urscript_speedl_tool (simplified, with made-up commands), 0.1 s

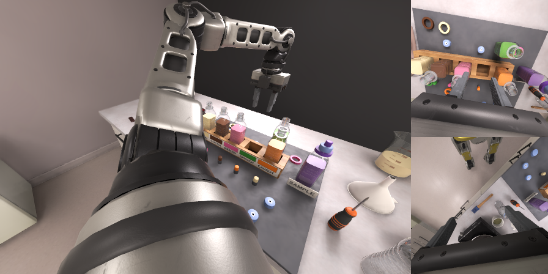R 308 83 -72, 0 100 0, -28 0 96, 110. L 216 231 507, 0 100 0, 69 0 -72, 48. Base. Head 74 37. Camera 463, 0 60 80, 100 0 0

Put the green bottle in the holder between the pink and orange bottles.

right: speedl(in_tool([0.000, 0.000, 0.000, 0.00, 0.00, 0.00]), a=5)
right: rq_move(0)
left: speedl(in_tool([0.130, 0.177, 0.004, -0.02, 0.01, -0.51]), a=5)
left: rq_move(143)
set_base([0.000, 0.000, 0.00])
set_head([0.00, 0.00])
